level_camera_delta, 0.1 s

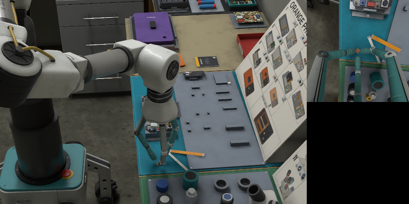R 12 937 950, 0 100 0, 95 0 -32, 15, tips 0 -14 200, 12 7 200, -12 7 200. Base. Camera 958, 0 62 78, 100 0 0

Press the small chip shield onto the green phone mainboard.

R500506499500499500499t500501500i500500500m500500500 B500500500
